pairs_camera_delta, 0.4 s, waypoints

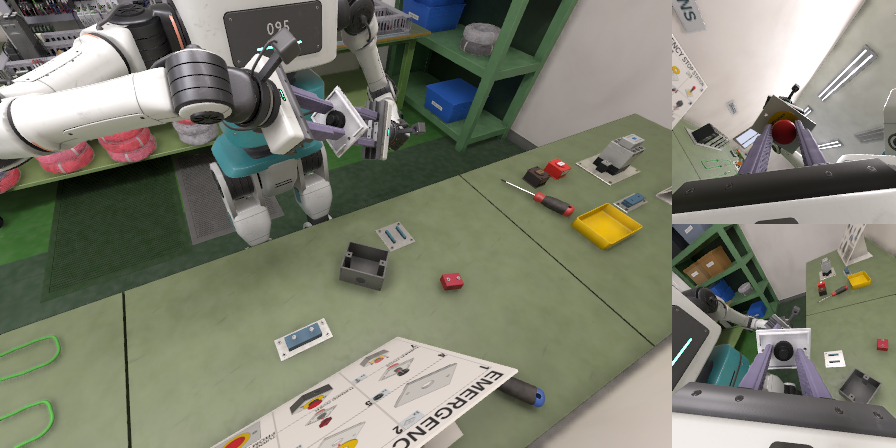R -10 -188 543, 54 -15 83, 40 91 -9, 43. L 20 -197 586, -54 15 -83, 7 -97 -22, 41. Base. Camera 638, 3 -65 -76

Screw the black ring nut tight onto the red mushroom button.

R: position x=-32 y=+18 z=-39 rotation rx=-2.9 ry=+3.5 rz=+4.9 | L: position x=+0 y=+0 z=+0 rotation rx=+0.0 ry=-0.1 rz=+0.2 grip=-10 | base forward=+0 left=+0 turn_left=+0.0
